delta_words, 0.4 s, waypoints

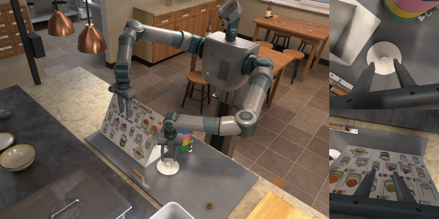R -181 853 1127, 0 100 0, -73 0 68, 49. L 65 1022 959, 0 100 0, 100 0 4, 54. Base. Camera 1102, 3 59 81, 100 -4 0

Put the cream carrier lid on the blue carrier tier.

R right 0 L down 39 near 1 tipaway 0 B500500500
